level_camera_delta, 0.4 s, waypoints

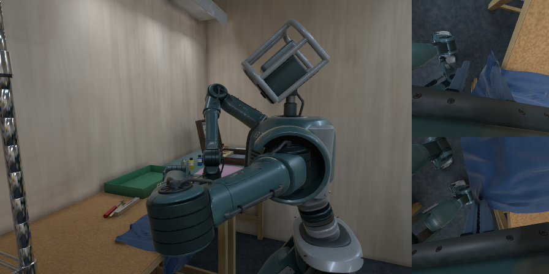R 14 412 867, -2 100 0, -92 -1 40, 2. L -89 403 629, -5 100 2, -90 -5 43, 38. Base. Camera 434, 0 14 99, 100 2 0

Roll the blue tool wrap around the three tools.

R500500500500500500501 L470456534499514499506 B500500500
